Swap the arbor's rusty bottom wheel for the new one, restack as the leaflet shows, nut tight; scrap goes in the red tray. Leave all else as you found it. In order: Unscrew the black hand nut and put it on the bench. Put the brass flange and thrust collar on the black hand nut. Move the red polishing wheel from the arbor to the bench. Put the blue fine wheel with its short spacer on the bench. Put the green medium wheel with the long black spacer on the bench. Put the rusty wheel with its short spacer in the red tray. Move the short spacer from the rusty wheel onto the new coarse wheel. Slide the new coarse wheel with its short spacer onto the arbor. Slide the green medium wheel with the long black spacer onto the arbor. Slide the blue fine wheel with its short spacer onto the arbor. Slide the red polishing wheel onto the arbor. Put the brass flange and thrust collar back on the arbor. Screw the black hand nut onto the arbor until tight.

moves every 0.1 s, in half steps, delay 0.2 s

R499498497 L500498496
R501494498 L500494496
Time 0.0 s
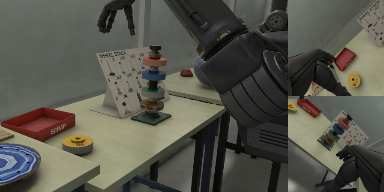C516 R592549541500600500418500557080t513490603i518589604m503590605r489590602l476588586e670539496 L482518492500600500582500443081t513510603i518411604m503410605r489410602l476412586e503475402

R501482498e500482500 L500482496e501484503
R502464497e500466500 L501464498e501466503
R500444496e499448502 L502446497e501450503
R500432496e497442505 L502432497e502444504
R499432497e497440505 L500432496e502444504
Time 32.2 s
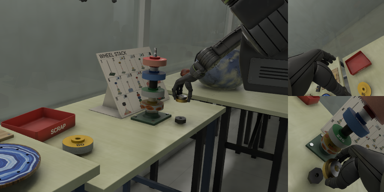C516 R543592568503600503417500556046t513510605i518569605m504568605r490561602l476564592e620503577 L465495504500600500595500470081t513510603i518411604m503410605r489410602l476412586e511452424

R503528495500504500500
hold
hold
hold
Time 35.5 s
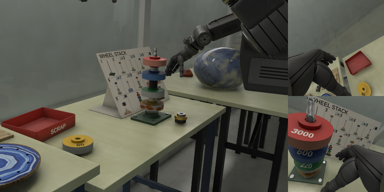C516 R533565589479593470438511578080t513493604i518586605m503586606r489586602l477584588e627494573 L465495504500600500595500470081t513510603i518411604m503410605r489410602l476412586e511452424

R421412473468500519500
R417440459469498517500
R428482456476498514500
R447518460481498510500
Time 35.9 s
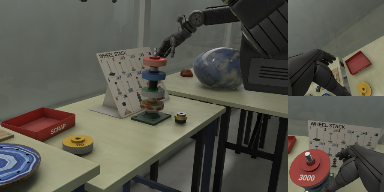C516 R522547589469584455439518577080t513493604i518586605m503586606r489586602l477584588e624497575 L465495504500600500595500470081t513510603i518411604m503410605r489410602l476412586e511452424

R469542470489498507500
R486546480
R494532490
hold
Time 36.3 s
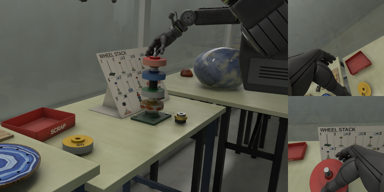C516 R511547583465575445436524573080t513493604i518586605m503586606r489586602l477584588e617502578 L465495504500600500595500470081t513510603i518411604m503410605r489410602l476412586e511452424

hold
R502500497
hold
hold
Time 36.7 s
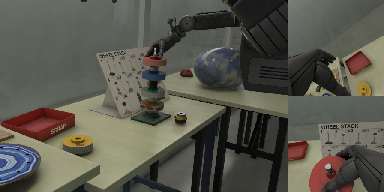C516 R510551582464575444436524573080t513493604i518586605m503586606r489586602l477584588e616503578 L465495504500600500595500470081t513510603i518411604m503410605r489410602l476412586e511452424

Rt500507501i500496500m500495500r500495500l500495502
Rt500512500i500491500m500490500r500489500
Rt500512500i500490500m500489500r500489500l499495502
Rt499504501i500501500m500499500r500499500l499502499
Rt499517502i499495502m500497500r501500500
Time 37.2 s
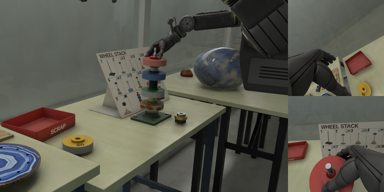C516 R510551582464575444436524573071t514498604i518580606m503583606r489579602l478577591e616503578 L465495504500600500595500470081t513510603i518411604m503410605r489410602l476412586e511452424

R502498497500500500500t499530500i499488502m500494500r501499500
Rt499533499i499485502m500491500r500496500
Rt499532498i500484501m500489500l499502499
R499492497t499531498r501495500
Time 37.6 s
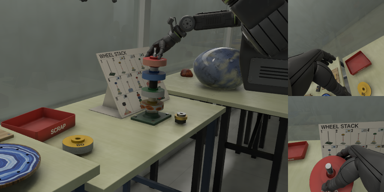C516 R511551582464574444436524573069t514500605i518580606m503584605r489580602l477577591e616503578 L465495504500600500595500470081t513510603i518411604m503410605r489410602l476412586e511452424

R501478498r501495500
R502454497t498531498
R502428497500498500500
R502410497
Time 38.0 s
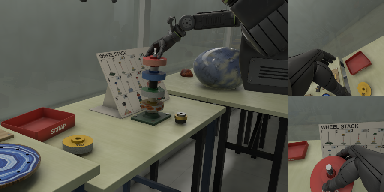C516 R510550582464574444436524573069t513500605i518580606m503584605r489580602l477576591e616503578 L465496504500600500595500470081t513510603i518411604m503410605r489410602l476412586e511452424

R502404497500496500500
R504410498t502530498r501494501
R502426497500496500500
R502448497
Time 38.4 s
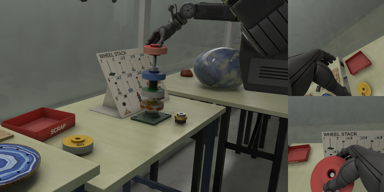C516 R510536582465575443435524572069t511501605i518580606m503584605r489580602l477576591e617502578 L465495504500600500595500470081t513510603i518411604m503410605r489410602l476412586e511452424

hold
R502486497
hold
hold
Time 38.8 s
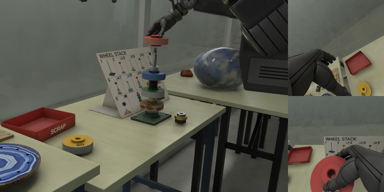C516 R511529582466575443434524571069t512501605i518580606m503584605r489580602l477576591e616502578 L465495504500600500595500470081t513510603i518411604m503410605r489410602l476412586e511452424

hold
R493492480500498500500t503530498i499484501m500488500r501495500
R485486459500496500500
R472484428500492500500
R463488405500490500500
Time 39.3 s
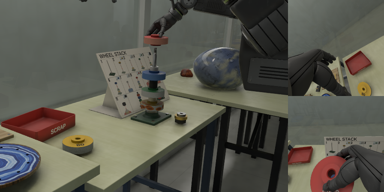C516 R510528581466574443434524571069t512501605i518580606m503584605r489580602l477577591e616502578 L465495504500600500595500470081t513510603i518411604m503410605r489410602l476412586e511452424

R457510390499490502500
R457538390499490502500
R461572404
R466596418497496501500
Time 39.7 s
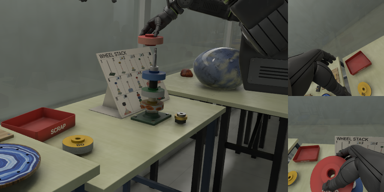C516 R504528566469574441430524567068t513501605i518580606m503584605r489580602l477577591e610505580 L465495504500600500595500470081t513510603i518411604m503410605r489410602l476412586e511452424

R471612430
R473620438497502501500e459540499
R476624442497504501500
R477626448499508502500
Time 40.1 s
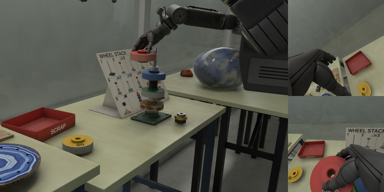C516 R498544553470574439428525565068t513501605i518580606m503584605r489580602l477577591e603511581 L465495504500600500595500470081t513510603i518411604m503410605r489410602l476412586e511452424

R481630452500510500500
R486632457500514500500t501530498r502494501
R491636464497516501500
R496638470497520501500
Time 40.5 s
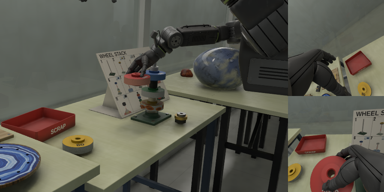C516 R493565544467573440431525568068t513501605i518580606m503584605r489580602l477578591e596519580 L465495504500600500595500470081t513510603i518411604m503410605r489410602l476412586e511452424

R500640479497522501500
R502638485500524500500t500530498i499485501r501495500
R503626490500524500500
R504610493500520500500e489564468
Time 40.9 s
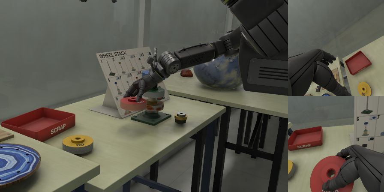C516 R491588540461572443439526575068t513501605i518580606m503584605r489580603l477578591e592532577 L465495504500600500595500470081t513510603i518411604m503410605r489410602l476412586e511452424

R505582496
R505556499
R505532499
hold
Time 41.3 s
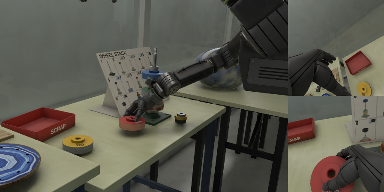C516 R491605539455572446446526580068t513501605i517580606m503584605r489580602l477578591e590543571 L465495504500600500595500470081t513510603i518411604m503410605r489410602l476412586e511452424

hold
hold
hold
Rt501523500i499488501m500491501r501496500
Rt500508500i500496500m500497500r500499500l500501500
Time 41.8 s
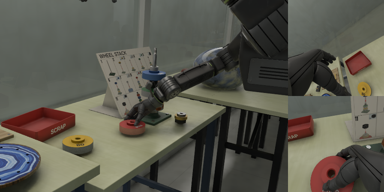C516 R492608539455572447447526581068t513501605i518580606m503584605r490580602l477578591e590545570 L465495504500600500595500470081t513510603i518411604m503410605r489410602l476412586e511452424

R501498498t500499500i500501500m500501500r500501500
R503494499t500499500m500501500r500502500
R506478501t500499501i500502500m500502500r500503500l500502499
R513456505t501499501i500502500m500502500r500503500l500503499
R527426506500498500500t501495499i500504499m500504500r500505500l500506497
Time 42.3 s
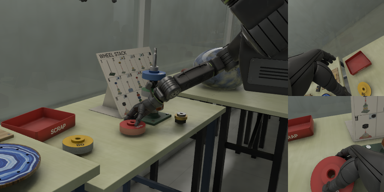C516 R492608539455572447447526581073t512498605i518582606m503585605r490581602l477578591e590545570 L465495504500600500595500470081t513510603i518411604m503410605r489410602l476412586e511452424

R540402507500496500500t500494499i500504499l500508496
R551382504502494501500t500494499i500504499r500505500
R554372499502494501500i500503499
R557368498501494498500
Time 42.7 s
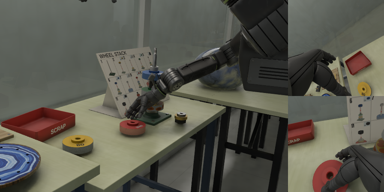C516 R495598541455572447446526580080t513494604i518585605m503589605r490587602l477583588e594538574 L465495504500600500595500470081t513510603i518411604m503410605r489410602l476412586e511452424

R558368499501494498500t500498500
R563370507501492498500
R566372513500492500500i500502499
R571376525500492500500
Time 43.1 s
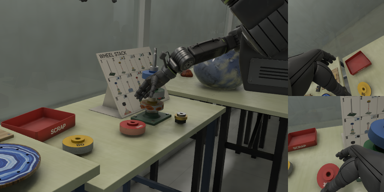C516 R504577541457573447444525579080t513490603i518587605m503589605r490590602l476588586e602523579 L465495504500600500595500470081t513510603i518411604m503410605r489410602l476412586e511452424

R574382536500492500500
R575388550e600368459
R575396562501494498500i500504499e598374443
R571404578501494498500e591386435
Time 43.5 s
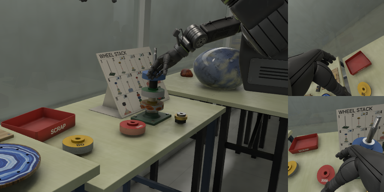C516 R515557545459573445441525577080t512489603i518585605m503589605r490590602l476588586e616503578 L465495504500600500595500470081t513510603i518411604m503410605r489410602l476412586e511452424

R565410591500494500500e576410433
R552422606e560452449
R536436618501496503500
R509464621501494503500
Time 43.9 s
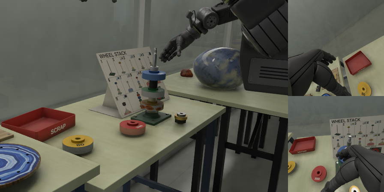C516 R527542557462574444439525575080t513489603i518588605m503589605r490590602l476588586e631483569 L465495504500600500595500470081t513510603i518411604m503410605r489410602l476412586e511452424

R481494614502494501500
R448532590500494500500
R424564563503496499500
R416592530503496499500
